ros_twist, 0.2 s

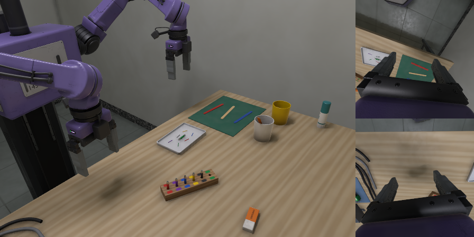R 559 -179 102, 0 0 -100, 0 100 0, 94. L 510 291 160, 0 0 -100, 0 100 0, 94. Camera 1020 -508 521, -47 72 -51, 85 53 -5

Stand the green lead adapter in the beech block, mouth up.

right_twist: {linear: {x: 0.000, y: 0.000, z: -0.070}, angular: {x: 0.00, y: 0.00, z: 0.00}}
right_gripper: {position: 0.094}
left_twist: {linear: {x: 0.000, y: 0.000, z: -0.068}, angular: {x: 0.00, y: 0.00, z: 0.00}}
left_gripper: {position: 0.094}
